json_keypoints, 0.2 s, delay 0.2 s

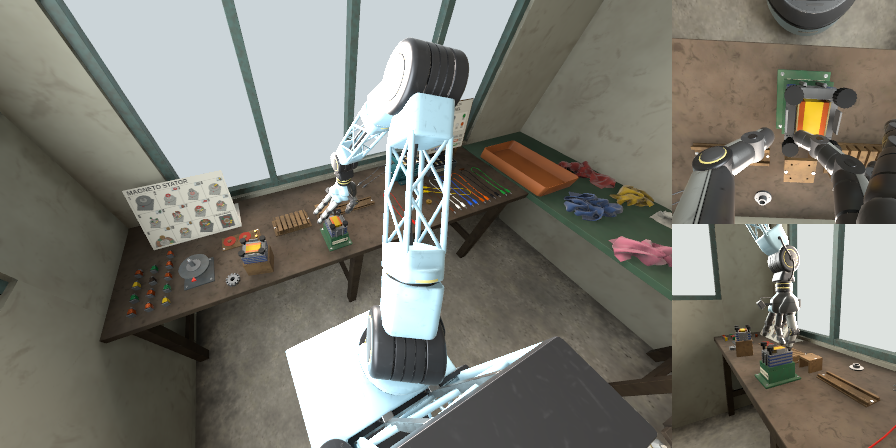R 669 -166 159, 0 0 -100, 5 100 0, 25, tips 0 -25 176, 30 125 157, 0 23 178, -30 123 159. Camera 11 170 925, 59 -27 -76, -41 -91 0
{"arm": {"points": [669.0, -165.1, 278.5, 668.3, -188.2, 158.6, 670.7, -143.1, 158.4], "thumb": [0.0, -25.3, 175.7], "index": [30.3, 124.8, 156.8], "middle": [0.0, 23.2, 178.0], "ring": [-30.3, 122.8, 158.7]}}

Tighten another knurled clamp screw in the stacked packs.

{"arm": {"points": [675.8, -168.8, 278.0, 674.8, -191.5, 158.0, 677.2, -146.7, 157.9], "thumb": [0.0, -24.7, 175.3], "middle": [0.0, 22.6, 178.0], "ring": [-30.3, 125.9, 155.6]}}
